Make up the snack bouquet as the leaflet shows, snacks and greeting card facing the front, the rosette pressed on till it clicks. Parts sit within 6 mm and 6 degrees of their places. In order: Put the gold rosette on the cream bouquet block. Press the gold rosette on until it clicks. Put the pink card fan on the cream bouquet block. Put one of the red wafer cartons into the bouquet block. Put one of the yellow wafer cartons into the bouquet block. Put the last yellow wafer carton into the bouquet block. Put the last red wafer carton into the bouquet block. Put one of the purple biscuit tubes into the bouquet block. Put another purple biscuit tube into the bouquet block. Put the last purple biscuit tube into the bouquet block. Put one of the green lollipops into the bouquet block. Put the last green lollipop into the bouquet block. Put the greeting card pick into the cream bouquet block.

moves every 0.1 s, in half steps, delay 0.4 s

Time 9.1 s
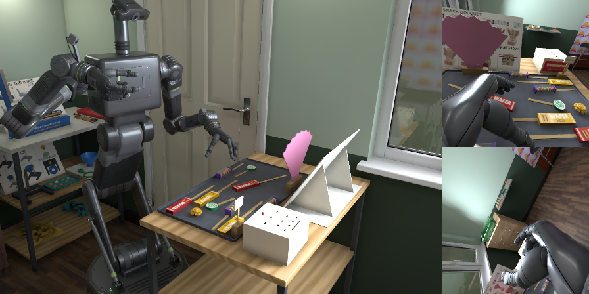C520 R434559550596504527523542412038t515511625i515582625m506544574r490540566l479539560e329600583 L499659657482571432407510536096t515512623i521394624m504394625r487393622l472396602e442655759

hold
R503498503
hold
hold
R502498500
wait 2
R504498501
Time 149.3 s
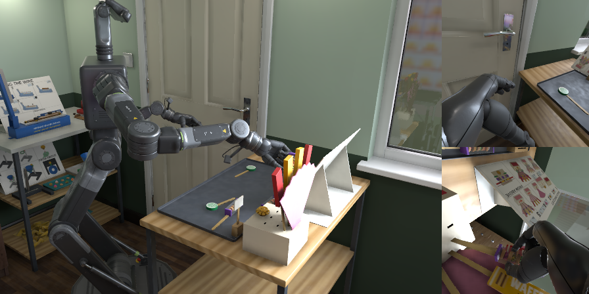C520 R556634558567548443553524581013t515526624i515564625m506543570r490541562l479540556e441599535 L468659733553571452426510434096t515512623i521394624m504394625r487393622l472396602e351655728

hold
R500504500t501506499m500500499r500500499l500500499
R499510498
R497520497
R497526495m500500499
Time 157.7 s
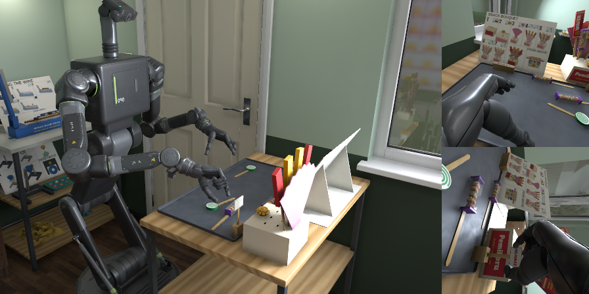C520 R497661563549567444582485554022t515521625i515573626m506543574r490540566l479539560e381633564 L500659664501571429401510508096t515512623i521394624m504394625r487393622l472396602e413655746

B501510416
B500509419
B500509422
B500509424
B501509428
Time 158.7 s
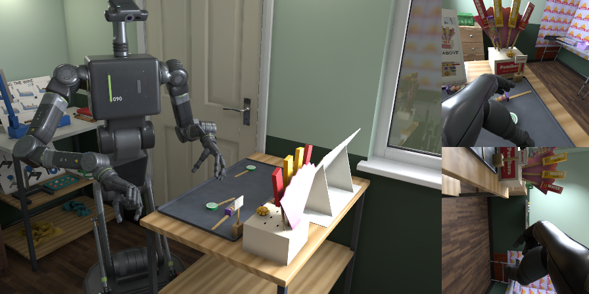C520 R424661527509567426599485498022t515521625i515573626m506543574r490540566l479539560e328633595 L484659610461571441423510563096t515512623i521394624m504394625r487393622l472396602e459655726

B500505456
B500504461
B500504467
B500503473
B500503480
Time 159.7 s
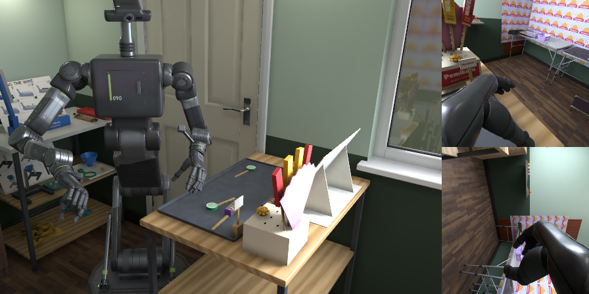C520 R381661528485567427593485467022t515521625i515573626m506543574r490540566l479539560e310633624 L464659587445571456446510584096t515512623i521394624m504394625r487393622l472396602e477655704

hold
Li498500500m500512501r500507501l500501501
Li496500500m500543488r500533498l502518507
Li495500500m501558464r502561474l505549500
Lm502543455r502554453l507562474
Li498500500m502519466r504529452l505542454
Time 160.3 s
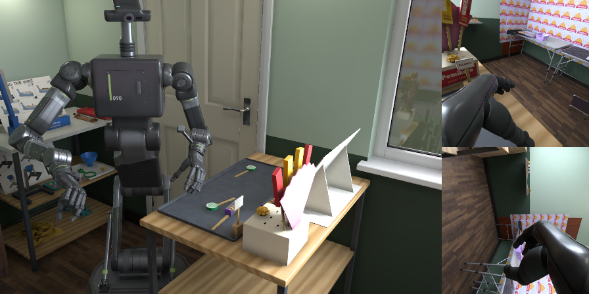C520 R380661528485567427593485466022t515521625i515573626m506543574r490540566l479539560e310633625 L463659587444571456447510584096t515512623i521394624m504394625r487393622l472396602e478655703

Lm501504486l504515462
Lm500502493r500501492l501501483
Lm500500495r500500498l500500494
L506500501500498500500t500495501i500505501r500500496l500499496
L515504504502496499500t500490502i500510502m500500499
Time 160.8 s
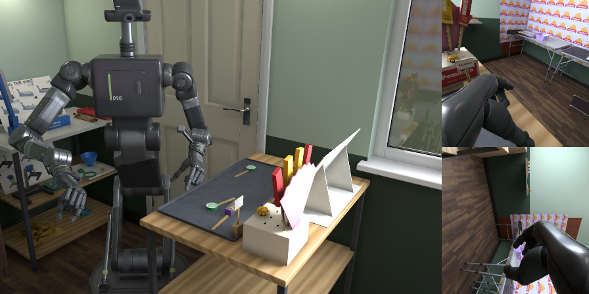C520 R380661528485567427593485466022t515521625i515573626m506543574r490540566l479539560e310633625 L463659587444571456447510584072t515512623i516396624m506455582r490459578l478461580e478655703

L533510508504492499500t500488501i500512501
L554518514509484498500t500487500i500513500
L571522520511478497500t500490500i500511500
L583528523514476495500t500489500i500512500
L591530523514474495500t500488500i500512500
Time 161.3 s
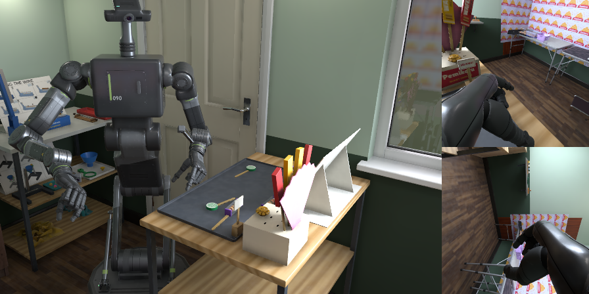C520 R380661528485567427593485466022t515521625i515573626m506543574r490540566l479539560e310633625 L464660587445571456446510584064t515507624i515400625m506456574r490460567l479461560e478655703

L593530524514474495500t500489500i500506500
L593530524514472493500t500497500i500505500
L591532523514472493500t500498500
L587530522514472493500t500498500
L579526520512476495500t500492499i500508499m500500499l500500499
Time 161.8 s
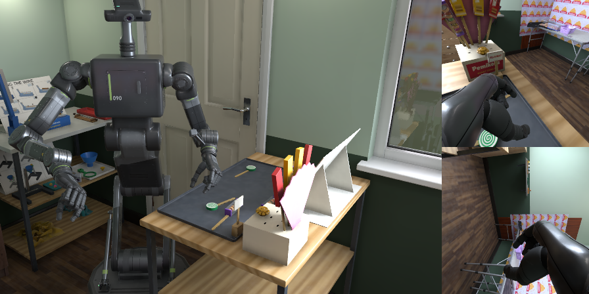C520 R380661528485567427593485466022t515521625i515573626m506543574r490540566l479539560e310633625 L483666592455577454432504574035t515489625i516420626m506456574r490460566l479461560e478653707

L566522517510480494500t500499500i499500500m501500500
L549516510507484496500t499500500m501500500
L528508505505490497500t500502500m500500501
L512502503i500499500l501500501
hold
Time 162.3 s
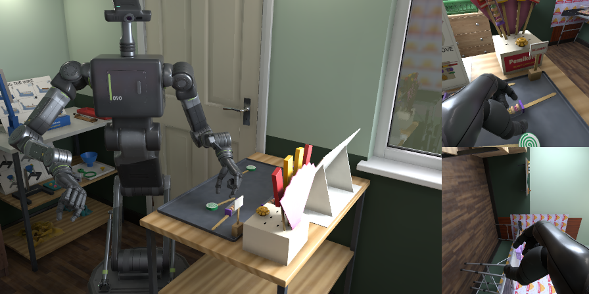C520 R380661528485567427593485466022t515521625i515573626m506543574r490540566l479539560e310633625 L506674597469584455417500556025t515481625i516426625m506456574r490460566l479461560e479653707

hold
hold
hold
hold
L496498499
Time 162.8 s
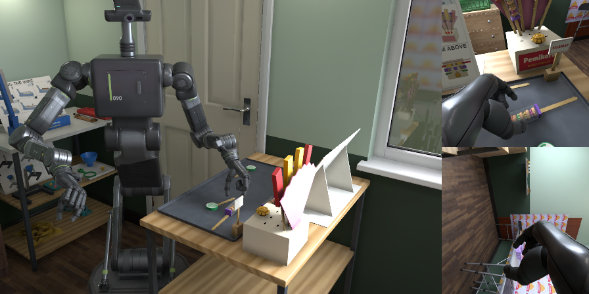C520 R380661528485567427593485466022t515521625i515573626m506543574r490540566l479539560e310633625 L514677599475586455413500550025t515481624i515425625m506457575r490460566l479461560e479654706

hold
L496498499
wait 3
L502504500
L502512500500498500500
L502524499
L499534496
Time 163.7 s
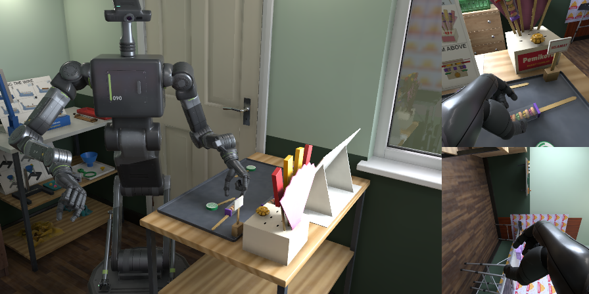C520 R380661528485567427593485466022t515521625i515573626m506543574r490540566l479539560e310633625 L513677599475586456413500550025t515481624i515425625m506457575r490460566l479461560e478654705

L496540493e492502498
L492540490e502500500
L494530490e504500499
L497518495e500500498
L499506498
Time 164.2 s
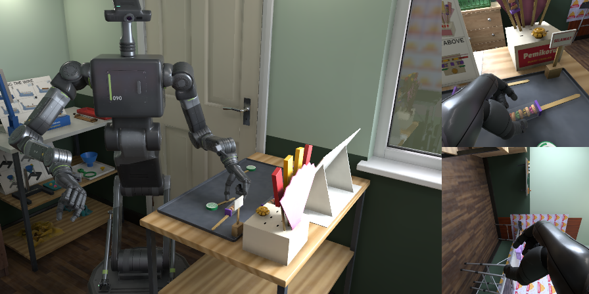C520 R380661528485567427593485466022t515521625i515573626m506543574r490540566l479539560e310633625 L513682598475586455413500549025t515481624i515425625m506457575r490460566l479461560e477654705

hold
hold
Lt500497500i500503500
Lt500495500i500505500
Li500505500
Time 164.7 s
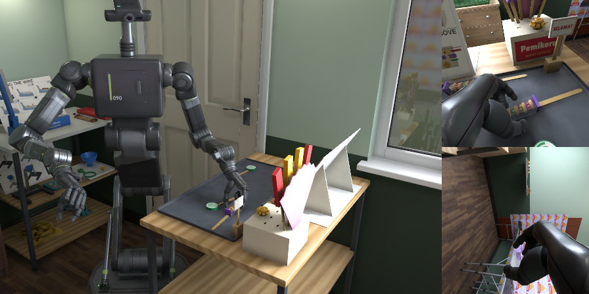C520 R380661528485567427593485466022t515521625i515573626m506543574r490540566l479539560e310633625 L512688597475586455413500549025t515481624i515425625m506457575r490460566l479461560e477654705

Lt500496500i500505500
Lt500496500i500505500
Lt500496500i500505500
Lt500496500i500506500
Lt500496500i500506500
Lt500497499i500504499m500500499l500500499
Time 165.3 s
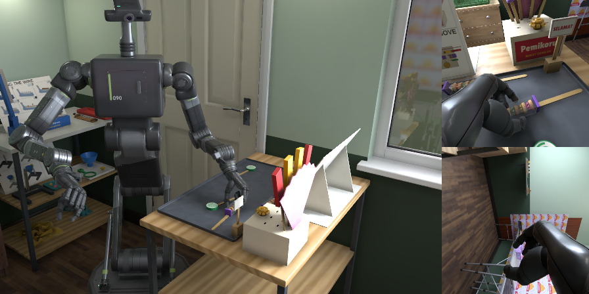C520 R380661528485567427593485466022t515521625i515573626m506543574r490540566l479539560e310633625 L512688597475586455413500549017t515476624i515431626m506457575r490460566l479461560e477654705

Lm500500497r500499498l500500498
Lr500500497l500500497
L500494500m500500497r500500497
L500488500
L500474500
L498462500m500500498r500499499l500499499
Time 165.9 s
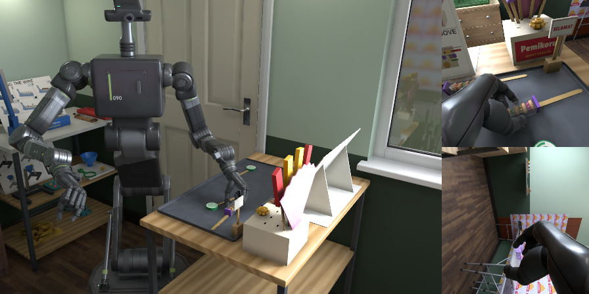C520 R380661528485567427593485466022t515521625i515573626m506543574r490540566l479539560e310633625 L512688597475586455413500549013t515474624i515435626m506456573r490460565l479461558e477654705

L498452500
L500448500
L500454500
L500468500
L498482500
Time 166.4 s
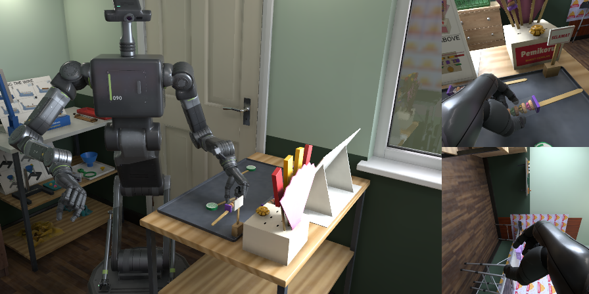C520 R380661528485567427593485466022t515521625i515573626m506543574r490540566l479539560e310633625 L512682597475586455413500549013t515474624i515435626m506456570r490460562l478460556e478654705

hold
hold
hold
L501492494499504496500
L503484488500508492500
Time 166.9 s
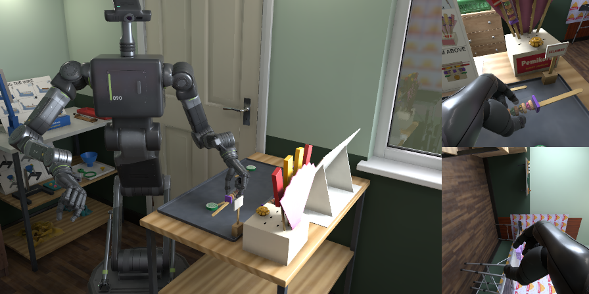C520 R380661528485567427593485466022t515521625i515573626m506543574r490540566l479539560e310633625 L512674597475586455413500549013t515474624i515435626m506456569r490459562l478460556e480654704

L505470479502512486500
L506458470503518480500
L508446463505522474500
L509442459506524470500
L509438457504526470500e570476462
L509436457504526470500e570470460
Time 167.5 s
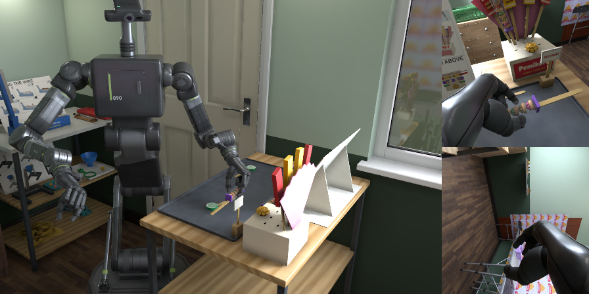C520 R380661528485567427593485466022t515521625i515573626m506543574r490540566l479539560e310633625 L513670594478588457416506554013t515474624i515435626m506456569r490459562l478460556e484653702

L509434457504524470500e567468457
L509434459504524468500
L509434459504524468500
L511432457504524468500
L513432458504524468500
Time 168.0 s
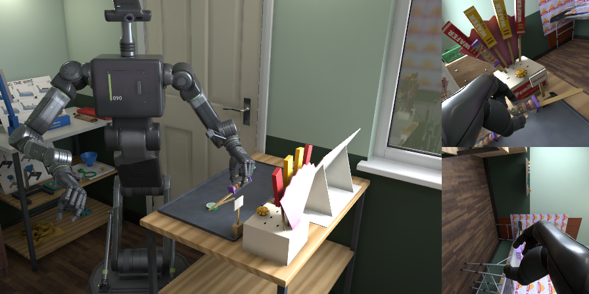C520 R380661528485567427593485466022t515521625i515573626m506543574r490540566l479539560e310633625 L516656583493593464434523571013t515474624i515435626m506456569r490459562l478460556e500648693

L513434458504522468500
L515438458504522468500
L517442459504522468500
L521444460507522467500
L523448460507522467500
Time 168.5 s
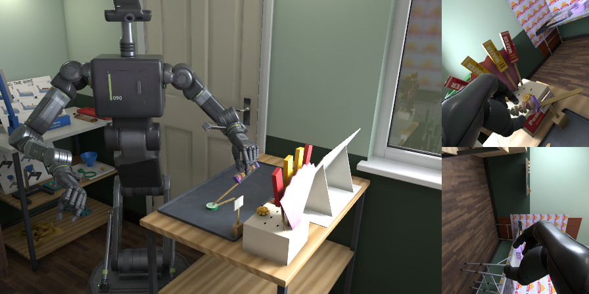C520 R380661528485567427593485466022t515521625i515573626m506543574r490540566l479539560e310633625 L520639573513593467459535584013t515474624i515435626m506456569r490459562l478460556e515638681

L524454463507522467500
L524460465507522467500
L525466467507520467500
L525470467507520467500
L524476469507520467500
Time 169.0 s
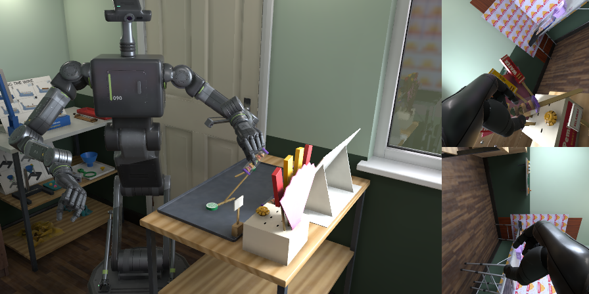C520 R380661528485567427593485466022t515521625i515573626m506543574r490540566l479539560e310633625 L526626562533589468487538591013t515474624i515435626m506456569r490459562l478460556e525625670

L524480471507522467500
L523486475508522467500
L522490477508522467500
L520496478508520469500
L520500480508520469500
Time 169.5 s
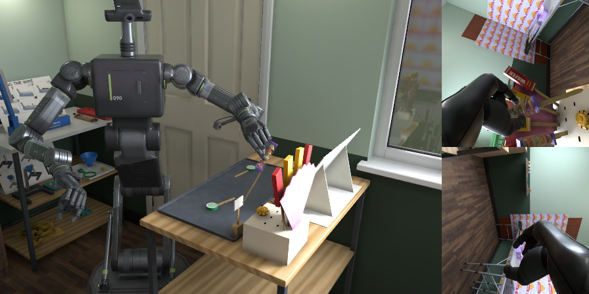C520 R380661528485567427593485466022t515521625i515573626m506543574r490540566l479539560e310633625 L534618553552578465515532594013t515474624i515435626m506456569r490459562l478460556e530615664

L519506484508522467500
L518512488508522467500
L517520490507518471500
L513524491506516477500
L510526492504512483500
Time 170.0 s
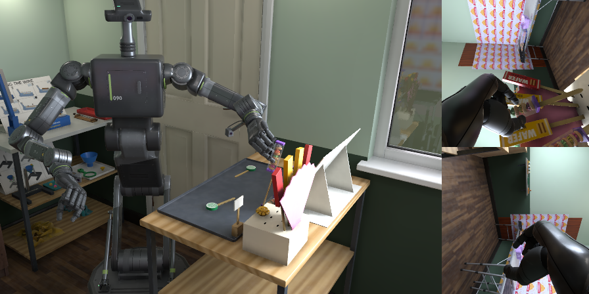C520 R380661528485567427593485466022t515521625i515573626m506543574r490540566l479539560e310633625 L541617546566564460539517591013t515474624i515435626m506456569r490459562l478460556e532609661

L507526496502506490500
L504522499501502496500
L502514500
L500506502
hold
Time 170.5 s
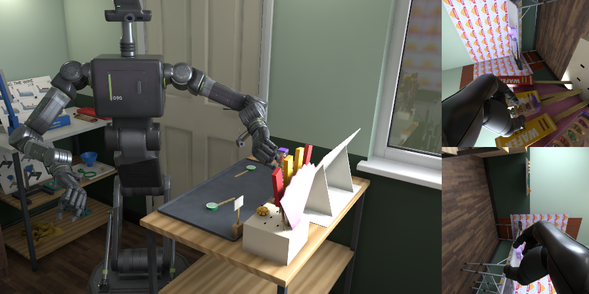C520 R380661528485567427593485466022t515521625i515573626m506543574r490540566l479539560e310633625 L545623543572552453553502585013t515474624i515435626m506456569r490459562l478460556e533607661

hold
hold
hold
hold
L495494503
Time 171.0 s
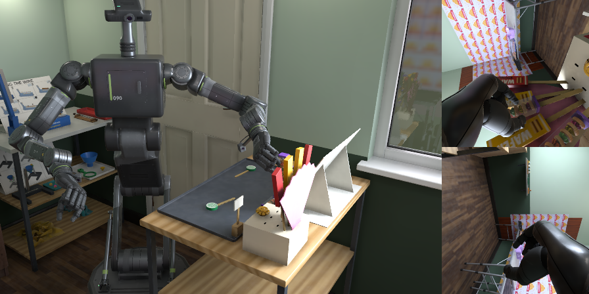C520 R380661528485567427593485466022t515521625i515573626m506543574r490540566l479539560e310633625 L546626543572551453554501584013t515474624i515435626m506456569r490459562l478460556e533608661

hold
L497494503500500498500
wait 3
L496500501
L496504499
L496506499t499497499i501503499
L496504499
hold
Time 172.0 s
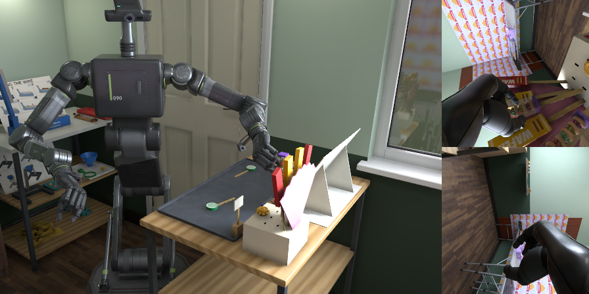C520 R380661528485567427593485466022t515521625i515573626m506543574r490540566l479539560e310633625 L546626543573551454554500584013t515474624i515435626m506456569r490459562l478460556e533608661

L498498501
hold
hold
L498496501496500499500
L497496503494500499500
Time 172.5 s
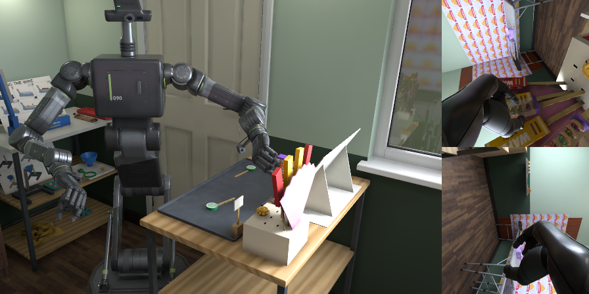C520 R380661528485567427593485466022t515521625i515573626m506543574r490540566l479539560e310633625 L545627542573551454554500584013t514474624i516435625m506456569r490459562l478460556e532609661

L497496503494500500500
L497494503494500500500
hold
Lt501497500
hold
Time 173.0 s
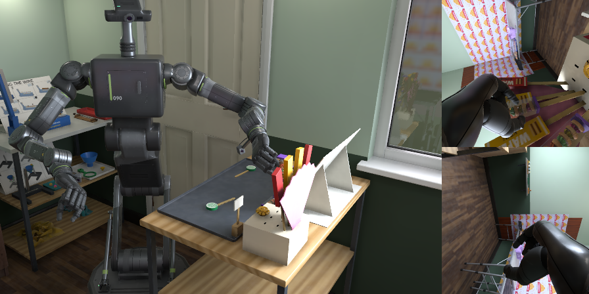C520 R380661528485567427593485466022t515521625i515573626m506543574r490540566l479539560e310633625 L545627542573549452554502584013t514474624i516435625m506456569r490459562l478460556e532610661

L500498502
hold
hold
L498496501500498500500
L498498501
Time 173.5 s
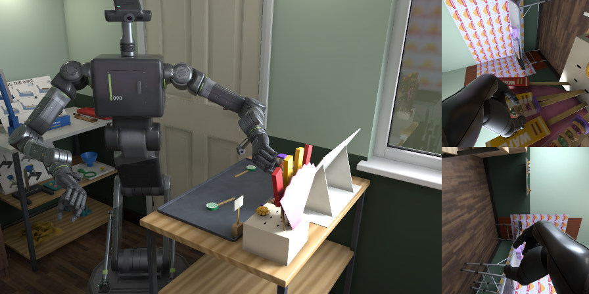C520 R380661528485567427593485466022t515521625i515573626m506543574r490540566l479539560e310633625 L545627542573549451554504584014t515474624i516435625m506456569r490459562l478460556e532610662

hold
L500500502502498499500
L500502500
L500504500500500500500
L500504500
L502502500
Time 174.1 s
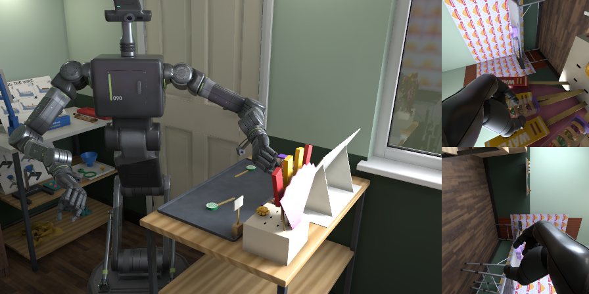C520 R380661528485567427593485466022t515521625i515573626m506543574r490540566l479539560e310633625 L545627542573549452553504585013t515474624i516435625m506456569r490459562l478460556e532611662

L502500500
L498502501
L495504503
L495504503t502496499
hold
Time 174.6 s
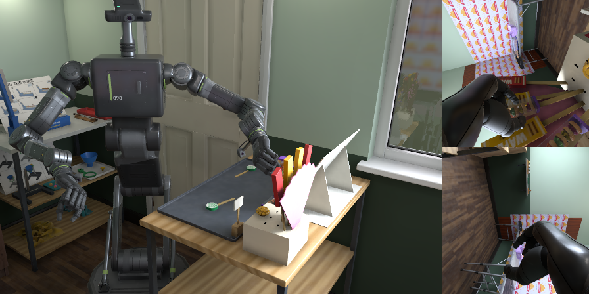C520 R380661528485567427593485466022t515521625i515573626m506543574r490540566l479539560e310633625 L546629542573549453553504585013t515474624i516435625m506456569r490459562l478460556e531611662

hold
hold
L497502503
L495506503
L495510503
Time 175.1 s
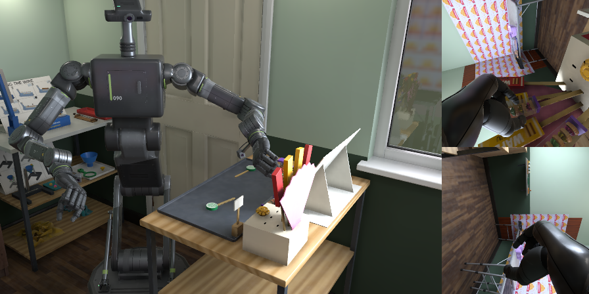C520 R380661528485567427593485466022t515521625i515573626m506543574r490540566l479539560e310633625 L546630542573549453553504585013t516474624i516435625m506456569r490459562l478460556e531612662

L498508501t500497500
hold
hold
hold
L498502501t501495499i500504499r500500499
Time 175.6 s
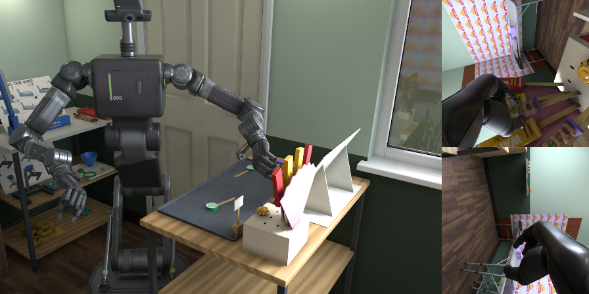C520 R380661528485567427593485466022t515521625i515573626m506543574r490540566l479539560e310633625 L546632542573549453553504585013t516474624i516435625m506456569r490459562l478460556e531613662

L498508501m500500499l501500499
L498518501502500500500t501494499i500505499m500500498r500499498
L498524501l500500498
L497528503m500500498r500499498
L497524503
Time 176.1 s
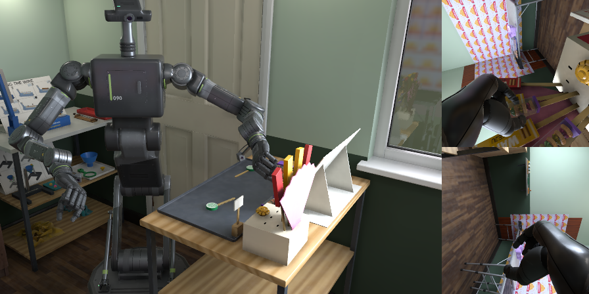C520 R380661528485567427593485466022t515521625i515573626m506543574r490540566l479539560e310633625 L546633542573549453553504585013t516474624i516435625m506456569r490459562l478460556e531613662

L500516502
L498506501t500496499i500504499
L498502501t500499500i500501500
Lt500501500i500499500
Lt500501500i500499500
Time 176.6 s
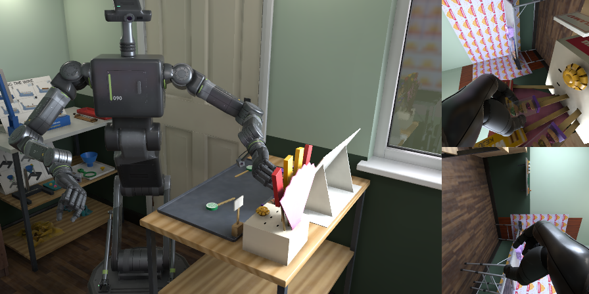C520 R380661528485567427593485466022t515521625i515573626m506543574r490540566l479539560e310633625 L546640542573550453553503585013t516473624i515435625m507456567r490458559l478460554e529616662

Lt500502500i500498500
Lt500503500i500497500
Lt500505500i500495500m500500502r500500501l500500501
Lt500503500m500499503r500500502l501501502
Lm500500506l501502503
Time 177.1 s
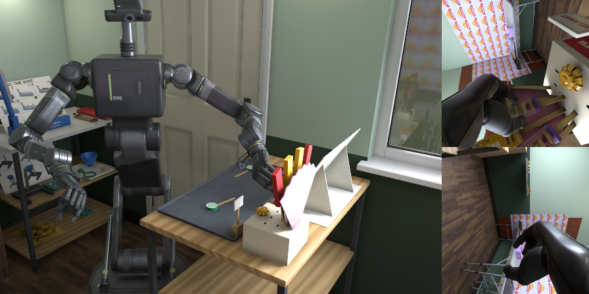C520 R380661528485567427593485466022t515521625i515573626m506543574r490540566l479539560e310633625 L546641542573550453553503585015t515475624i515433626m507456566r490458559l478460554e529616662

Li500499500r500500502l501502503
Lm500500502r500500502
Lm500500502l500500502
Lr500500502
hold
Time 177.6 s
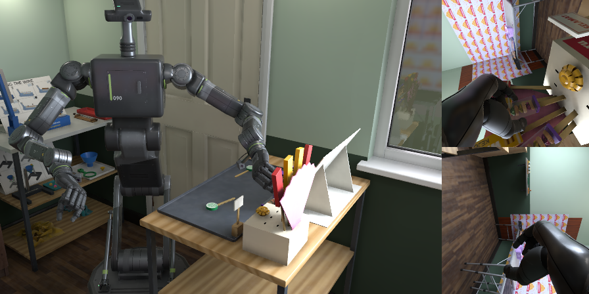C520 R380661528485567427593485466022t515521625i515573626m506543574r490540566l479539560e310633625 L546641542573550453553503585022t515479624i515428626m507456571r490458561l479461556e529616662

Lr500500502l500499501
hold
L493494504r500501501
L485488509
L477482517r500501501
L468480527500498502500
L466484537498494508500t500502500i500498500
L473492543496488515500
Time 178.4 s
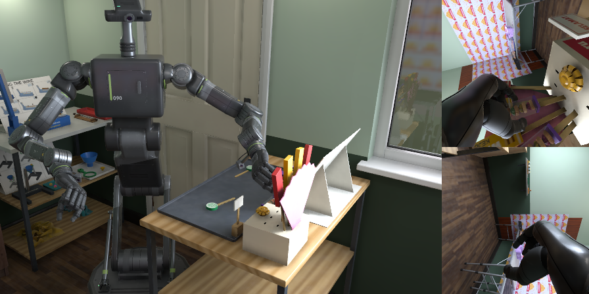C520 R380661528485567427593485466022t515521625i515573626m506543574r490540566l479539560e310633625 L545641542573550453553503585022t515479624i515428626m507456574r490459565l479461559e529616662

L482502545494484523500t500502500i500498500
L491514545494480530500
L498522547493478533500
L501524546493478533500
L503522546493478533500
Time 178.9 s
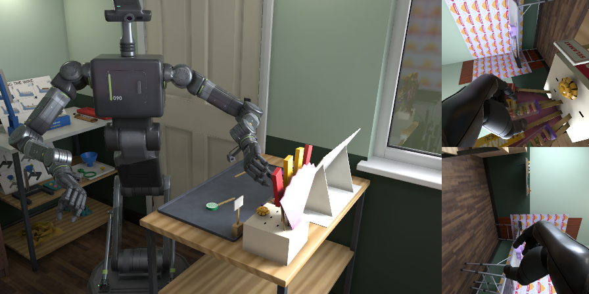C520 R380661528485567427593485466022t515521625i515573626m506543574r490540566l479539560e310633625 L539638550572554456548509588024t515480624i515426626m507456574r490460566l479461559e530617668

L505522545493476533500
L507522545493476533500
L507524543493478533500
L510524542493478533500
L512524542495476534500
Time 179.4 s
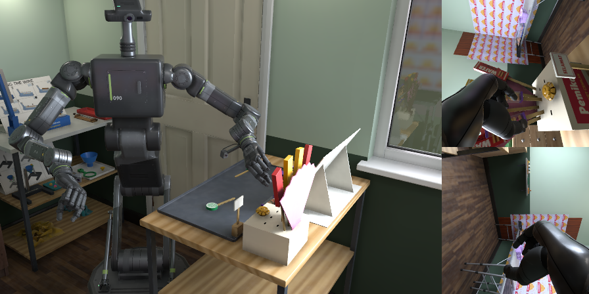C520 R380661528485567427593485466022t515521625i515573626m506543574r490540566l479539560e310633625 L538645562560572465526525593025t515481624i515425626m507456574r490460566l479461559e528622677

L512524542495476534500
L512524542493478533500
L512526540493478533500
L512524540493478533500
L514524543493476533500
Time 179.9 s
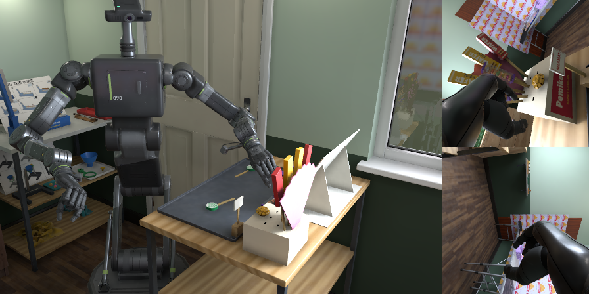C520 R380661528485567427593485466022t515521625i515573626m506543574r490540566l479539560e310633625 L541652573543586471497533594025t515481624i515425626m507456574r490460566l479461559e523628687

L514526543493476533500
L514526543493476533500
L512526542493478533500
L512526542494478531500
L512526542494478531500
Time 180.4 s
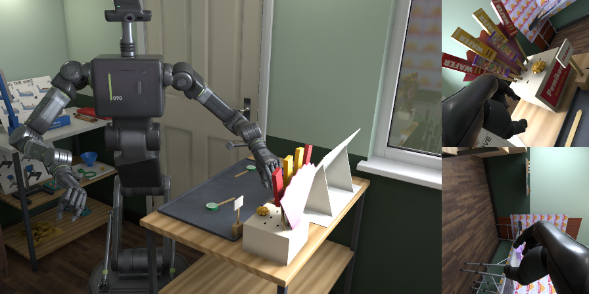C520 R380661528485567427593485466022t515521625i515573626m506543574r490540566l479539560e310633625 L544659584521594472468533589025t515481624i515425626m507456574r490460566l479461559e517634695

L512526542495478534500
L512528542495476534500
L514528543493476533500
L514528543493478533500
L512526542494480531500
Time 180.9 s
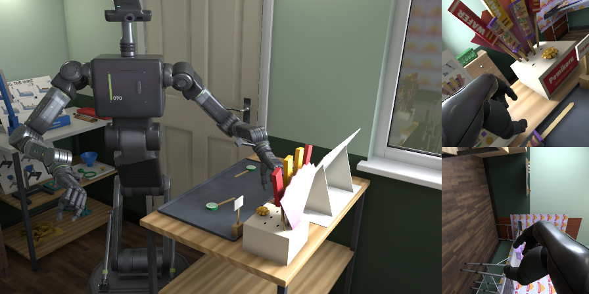C520 R380661528485567427593485466022t515521625i515573626m506543574r490540566l479539560e310633625 L547667594498595469443525578025t515481624i515425626m507456574r490460566l479461559e510638702

L511524538494480530500
L509520531496484524500
L505514522497488518500
L503508513499492510500
hold
